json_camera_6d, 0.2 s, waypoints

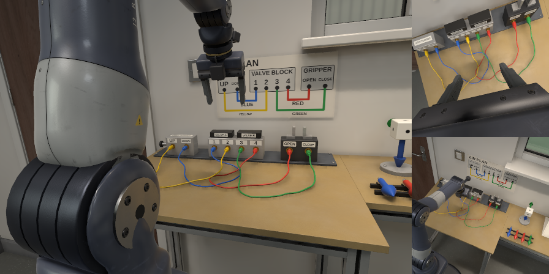R 54 -104 673, 18 77 61, 95 3 -31, 80. Camera 318, -6 -97 -25
{"arm": {"position": [0.054, -0.104, 0.673], "rotation": [0.255, -0.635, 0.729, 0.950, 0.025, -0.310], "gripper": 0.080}}

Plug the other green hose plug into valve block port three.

{"done": true}
